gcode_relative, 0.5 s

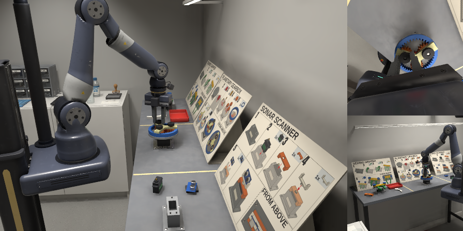R 409 65 103, -1 0 -100, 75 -66 0, 28. Base. Camera 71 -1026 529, 33 88 -33, 94 -35 -1

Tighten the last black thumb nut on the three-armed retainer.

G91 G1 X0.3 Y-0.1 Z-0.3 A-0.5 B-0.6 C-57.1 S22.3
